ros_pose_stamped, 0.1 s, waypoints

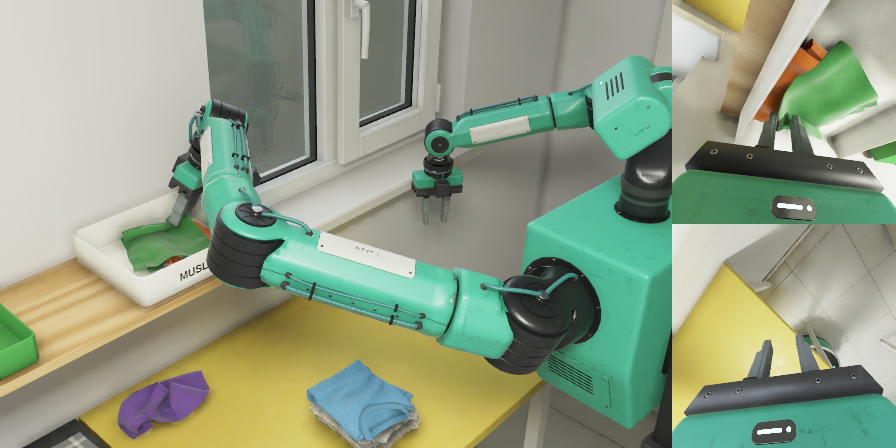R 682 -256 943, 0 0 -100, -50 -87 0, 34. L 744 392 1163, 32 31 -90, -44 89 15, 20. Base. Camera -458 1077 1907, 65 -58 -49, -67 -75 0
right_pose: {position: {x: 0.6823, y: -0.2563, z: 0.9430}, orientation: {x: -0.966, y: 0.257, z: -0.001, w: 0.001}}
right_gripper: {position: 0.0342}
left_pose: {position: {x: 0.7442, y: 0.3925, z: 1.1629}, orientation: {x: -0.204, y: 0.952, z: 0.120, w: 0.193}}
left_gripper: {position: 0.0204}
base: {forward: 0.0000, left: 0.0000, turn_left: 0.000}

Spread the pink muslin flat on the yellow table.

right_pose: {position: {x: 0.6819, y: -0.2566, z: 0.9432}, orientation: {x: -0.967, y: 0.255, z: 0.001, w: 0.006}}
left_pose: {position: {x: 0.7370, y: 0.3842, z: 1.1874}, orientation: {x: -0.207, y: 0.952, z: 0.118, w: 0.194}}
base: {forward: -0.0001, left: 0.0001, turn_left: 0.000}
